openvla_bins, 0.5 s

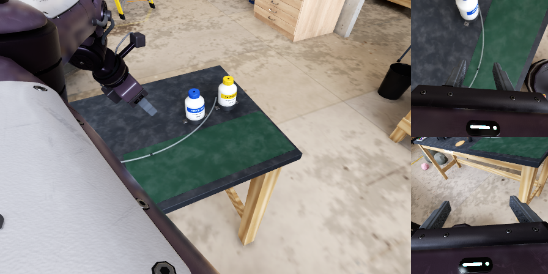R 494 185 397, -87 12 49, 36 -53 77, 110. L -155 -84 607, 30 38 88, 63 61 -48, 50. Camera 593, -1 -68 -73

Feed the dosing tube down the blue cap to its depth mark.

128 151 152 128 128 128 255 128 151 152 128 128 128 116
